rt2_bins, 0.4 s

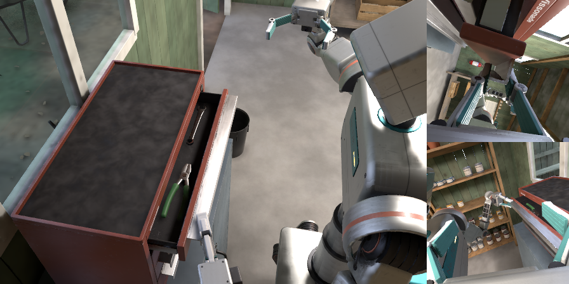R 313 -175 1417, 22 97 -7, 97 -22 -6, 144. L 461 305 1212, 39 -92 -6, 11 -2 99, 26. Camera 345 770 1989, 14 -68 -72, -98 -20 0

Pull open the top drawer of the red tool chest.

0 128 128 128 128 128 128 0 66 128 128 128 128 128 255
